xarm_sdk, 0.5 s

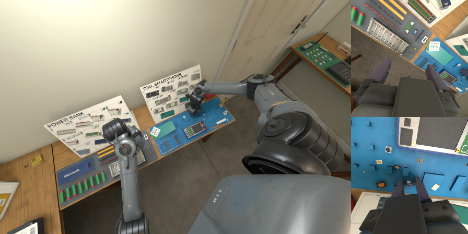R 354 -463 16, -1 0 -100, 12 99 0, 33. L 462 -31 241, 0 0 -100, 0 -100 0, 94. Base. Head -52 66. Camera 197 -47 902, 25 -32 -91, -79 -62 0
right.set_servo_cartesian([354.4, -462.6, 16.3, -179.9, -0.3, 173.1])
right.set_gripper_position(298)
left.set_servo_cartesian([462.4, -30.7, 241.2, 180.0, 0.0, 0.0])
left.set_gripper_position(850)
base.move(0.0, 0.0, 0.0)
head.move(-51.9, 66.0)

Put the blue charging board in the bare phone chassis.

right.set_servo_cartesian([354.8, -462.5, 11.0, -180.2, 0.1, 173.5])
right.set_gripper_position(216)
left.set_servo_cartesian([462.3, -30.2, 241.1, 180.0, 0.0, 0.0])
base.move(0.0, -0.1, 0.0)
